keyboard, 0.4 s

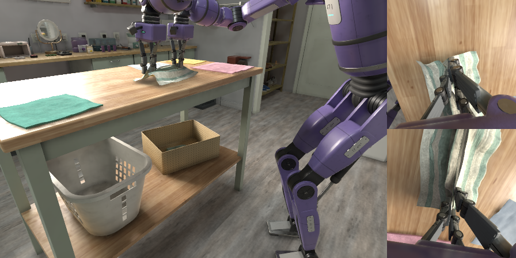R -66 155 1083, -8 100 5, -84 -10 54, 2. L -169 155 921, -9 99 5, -84 -10 54, 1. Camera 1063, 0 41 91, 100 -1 0

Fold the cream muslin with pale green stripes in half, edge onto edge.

R> a23 r45 w10 i6 j9 z3 L> a25 r45 w9 i6 j9 z4
